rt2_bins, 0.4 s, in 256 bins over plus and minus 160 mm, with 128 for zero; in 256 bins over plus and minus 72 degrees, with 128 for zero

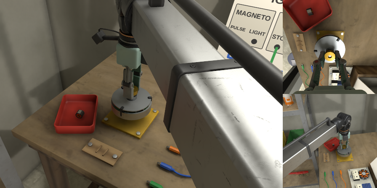R 569 -640 104, 0 0 -100, 1 -100 0, 29. Base. Camera 363 -194 481, 29 -72 -62, -91 -41 5

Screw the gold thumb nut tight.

0 128 128 129 128 128 81 191 128 128 128
